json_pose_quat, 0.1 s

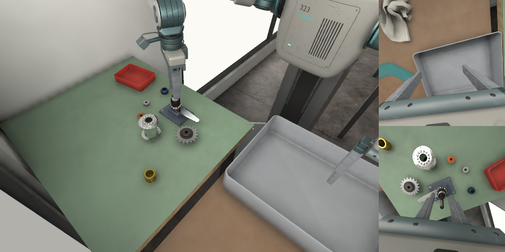R 566 -221 966, 0 0 -100, -42 -91 0, 44. L 542 365 1022, 0 0 -100, 0 -100 0, 128. Base. Camera 927 256 1459, -44 -49 -75, -74 67 -1
{"right": {"position": [0.566, -0.221, 0.966], "rotation": [0.002, 0.976, -0.218, 0.001], "gripper": 0.044}, "left": {"position": [0.542, 0.365, 1.022], "rotation": [0.001, 1.000, 0.000, -0.001], "gripper": 0.128}, "base": [0.000, 0.000, 0.000]}

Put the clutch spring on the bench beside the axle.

{"right": {"position": [0.566, -0.221, 0.944], "rotation": [0.000, 0.976, -0.218, 0.002]}, "left": {"position": [0.541, 0.365, 1.022]}}
